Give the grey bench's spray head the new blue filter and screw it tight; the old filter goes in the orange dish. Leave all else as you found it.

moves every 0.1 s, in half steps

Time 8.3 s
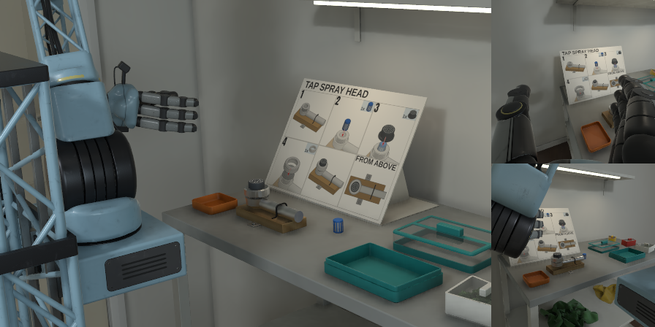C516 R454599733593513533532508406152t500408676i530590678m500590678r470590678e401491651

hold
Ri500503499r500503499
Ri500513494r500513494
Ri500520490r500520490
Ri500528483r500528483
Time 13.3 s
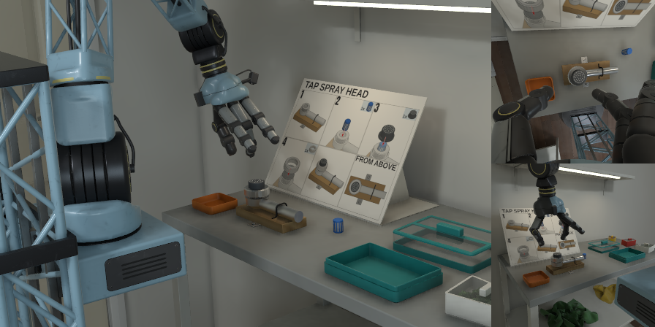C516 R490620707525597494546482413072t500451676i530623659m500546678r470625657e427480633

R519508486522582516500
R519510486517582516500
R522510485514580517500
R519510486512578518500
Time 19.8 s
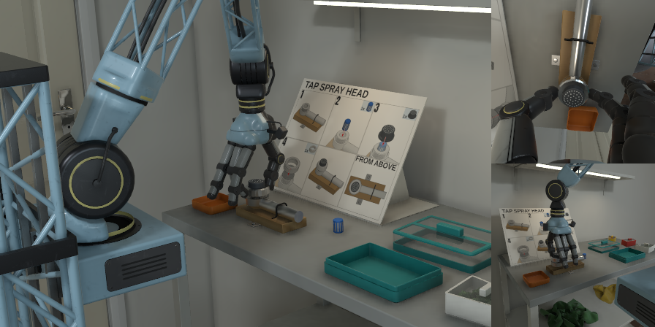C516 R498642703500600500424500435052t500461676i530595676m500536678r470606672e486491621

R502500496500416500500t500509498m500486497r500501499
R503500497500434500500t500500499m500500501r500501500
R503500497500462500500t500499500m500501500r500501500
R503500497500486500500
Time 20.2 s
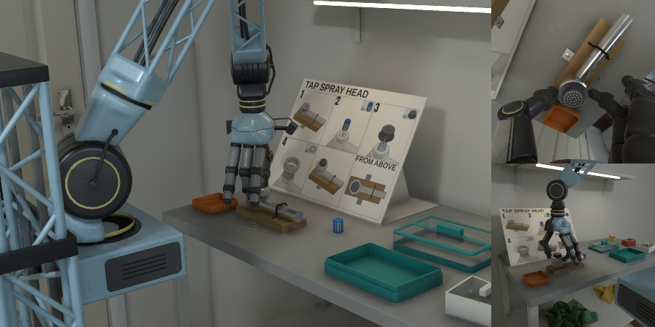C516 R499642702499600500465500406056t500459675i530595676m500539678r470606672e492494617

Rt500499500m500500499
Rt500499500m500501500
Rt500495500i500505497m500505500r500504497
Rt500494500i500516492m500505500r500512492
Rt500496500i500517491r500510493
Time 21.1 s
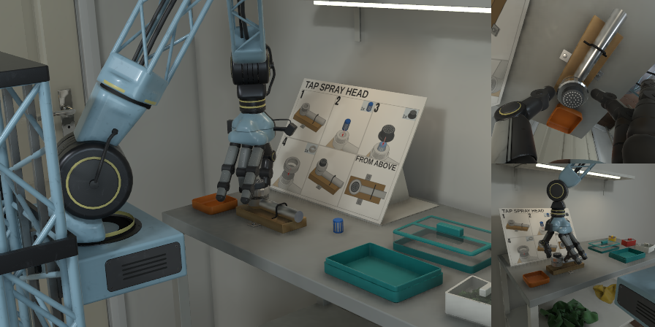C516 R498642702500600500452500412066t500454676i530621660m500544678r470621660e490493618

R500500500500586500500i500503497
R500498500500594500500i500502498
R499498502500596500500
R499500502500596500500
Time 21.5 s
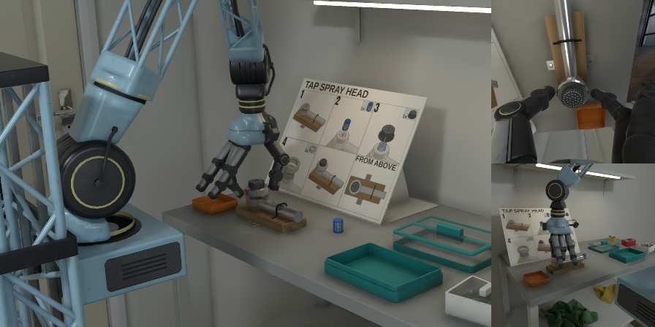C516 R498642702499600500411500455066t500454676i530622660m500544678r470624657e482490623

R500500500500596500500
R500498500498596499500
R502498501498596499500
R501500503500594500500i500503497
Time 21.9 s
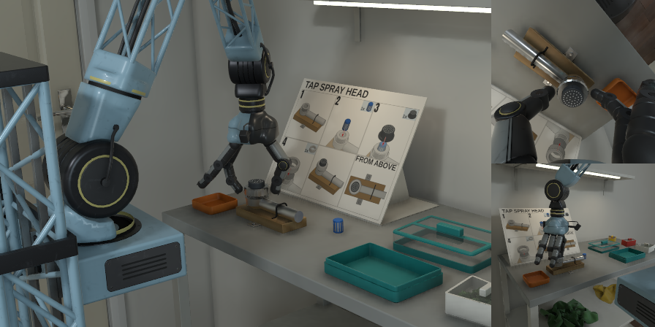C516 R498642703500600500407500536066t500454676i530621660m500544678r470624657e475488627

R500500500500594500500
R500498500500592500500
R500500500501590498500i500503497
R502500501500592500500
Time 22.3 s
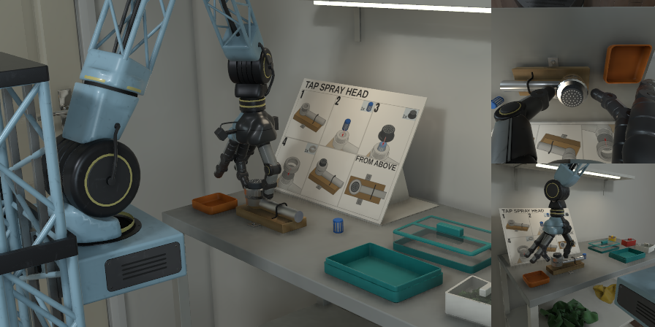C516 R499642703500600500452500588066t500454676i530620661m500544678r470624657e469487631

R500500500500592500500i500503497
R500500500500590500500i500503497
R501500498500590500500i500503497
R503498499500592500500i500503497
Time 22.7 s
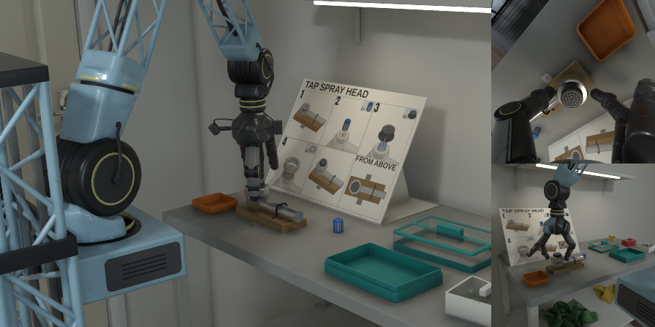C516 R499642703500600500521500598066t500454676i530617663m500544678r470624657e464486634

R502498501500592500500
R500500500500592500500
R501500498500592500500
R501500498500590500500
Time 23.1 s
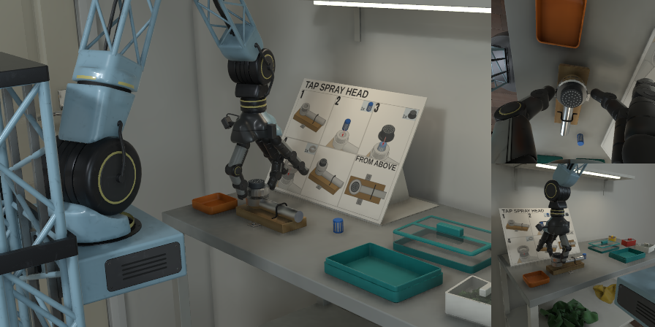C516 R499642703499600500580500561066t500454676i530616665m500544678r470624657e459486637

R501500498500590500500
R501500498500592500500
R498500499498592499500
R498500499498590499500
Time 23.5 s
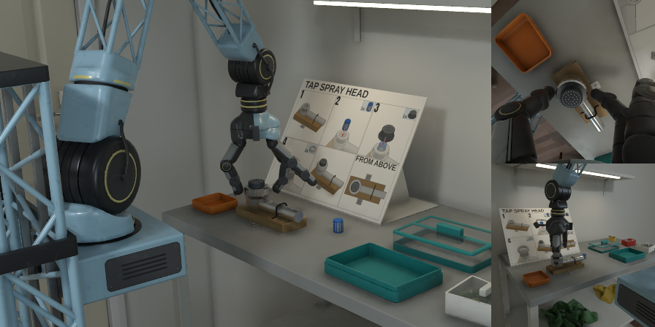C516 R499642702499600500600501495066t500454676i530616665m500544678r470624657e454486640

R500500500500590500500e470502520
R501500498500592500500
R499500497500592500500
R498500499500590500500
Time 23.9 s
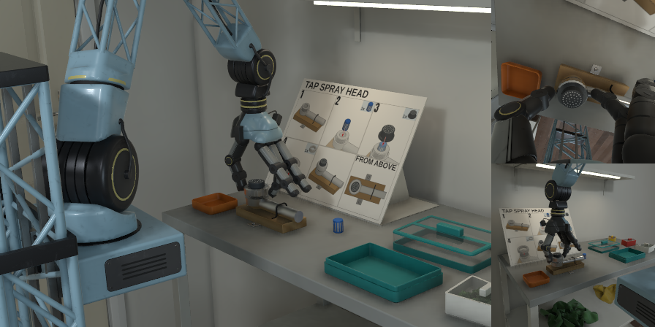C516 R499642702499600500573501431066t500454676i530616665m500544678r470624657e448487644

R498500499498590499500
R498500499498592499500
R498500499500592500500
R499500497500592500500
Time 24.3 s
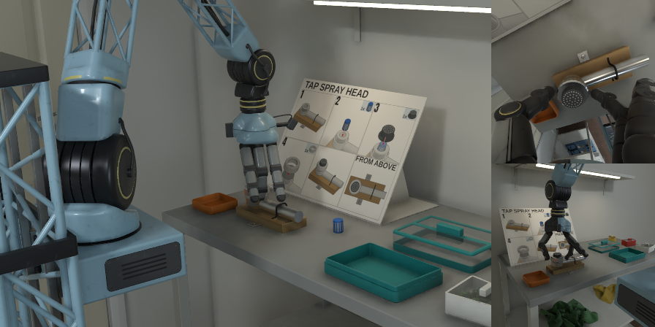C516 R499642702499600500520500402066t500454676i530616665m500544678r470624657e442488648

R500500500500594500500t500501500i500509492
R499500502498582499500t500504500m500496500
R500500500498564499500t500505500m500495500
R500500500500542500500t500505500m500495500
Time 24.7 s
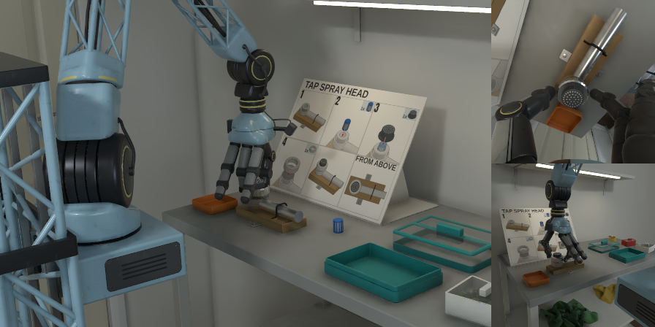C516 R499642702500600500452500412061t500457676i530620661m500541678r470624657e436489652

R500500500500520500500t500505500m500495500
R500500500500506500500t500505500m500495500
Rt500499500m500499500
R501500498500484500500t500503500i500504497m500495499r500499500
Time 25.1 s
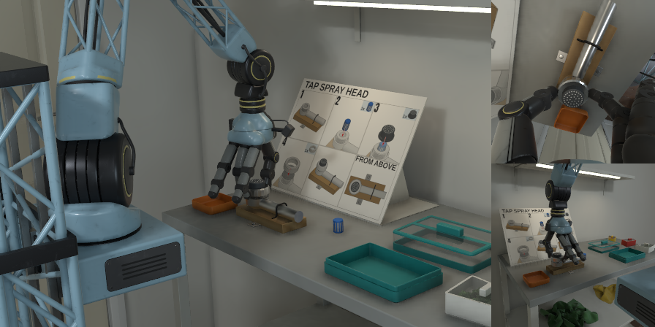C516 R499642702500600500443500418055t500460676i530620661m500538678r470624657e435489653

R501500498500464500500t500506499i500501500m500489498r500496503
R501500498500440500500t500510498i500496503m500485496r500493506
R500498500500418500500i500491507m500486497r500492506
R500498500500408500500t500511498i500491507m500485497r500492506
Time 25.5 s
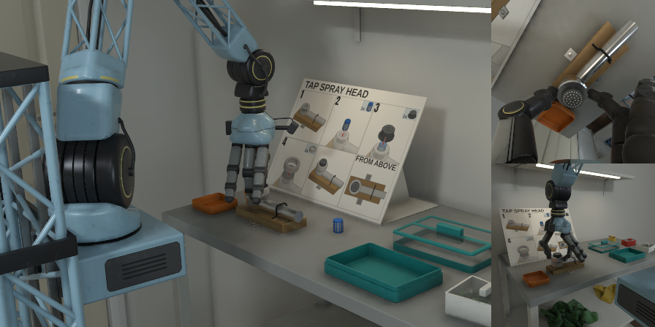C516 R499642702500600500483500401053t500460676i530615665m500536678r470618662e439488650

R501498498500406500500i500495504r500492506
R500498500500406500500i500498501r500492505
R502498501502406501500i500499501r500492505
R503498499502406501500i500499501r500492505
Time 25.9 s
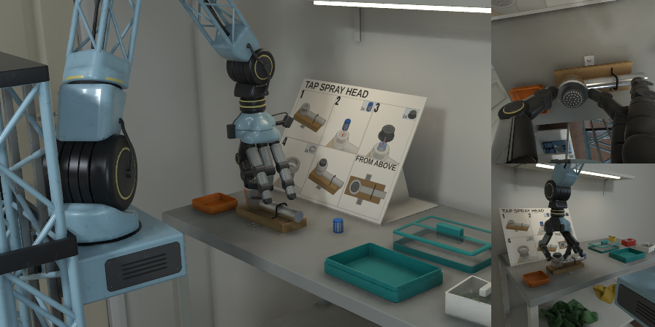C516 R499642702500600500553500415052t500460676i530609670m500536678r470608669e445487646

R503498499500406500500i500496502r500492505
R502498501500406500500i500499501r500492505
R502498501500406500500r500493504
R502498501502406501500
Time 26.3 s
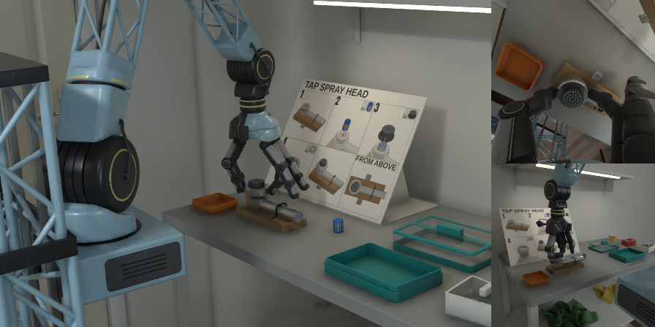C516 R499642702500600499596500471052t500460676i530605673m500536678r470599675e451486642

R502498501502406501500
R502498501500406500500
R502498501500406500500
R502498501500406500500
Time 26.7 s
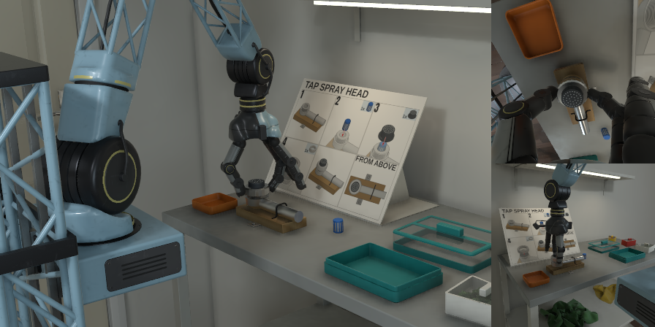C516 R499642703500600500591500542052t500460676i530606671m500536678r470597676e456486638

R502498501500406500500
R502498501500406500500
R502498501500406500500
R500498500500406500500
